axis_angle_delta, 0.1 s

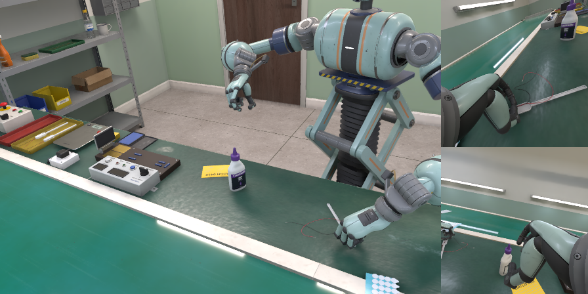R 495 -127 977, 14 48 -86, 94 21 27, 28, tips 16 17 107, 16 77 108, 6 44 75, -10 40 66. L 550 338 760, -11 -23 -97, -91 42 0, 0, tips 17 -38 106, 20 -51 108, 6 -44 68, -10 -42 61. Camera 1205 736 1488, -49 -72 -50, -79 61 -10

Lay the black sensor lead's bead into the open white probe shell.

right position: 0.0 0.0 0.0; gripper: 2.9; thumb: 0.0 0.0 0.0; index: 0.0 0.0 0.0; middle: 0.0 0.0 0.0; ring: 0.0 0.0 0.0
left position: 0.0 0.0 -0.4; rotation: 0.43 -0.88 -0.20 0.1; thumb: 0.0 -0.2 -0.1; index: 0.0 0.2 -0.1; middle: 0.0 0.0 0.0; ring: 0.0 0.0 0.0
